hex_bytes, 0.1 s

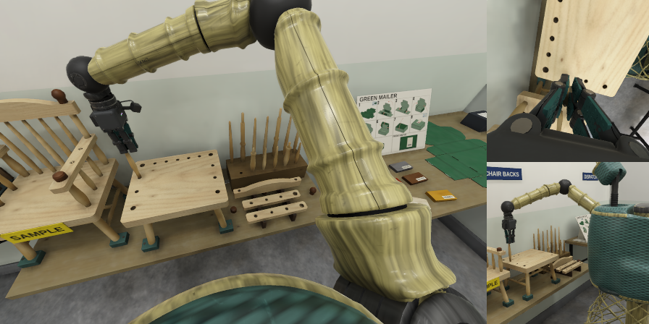R -393 392 498, 0 100 0, 24 0 -97, 9. Base. Head -24 43. Camera 779, 0 68 73, 100 0 0

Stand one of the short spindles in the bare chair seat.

7FE80A84E800800800FFF800800800800800
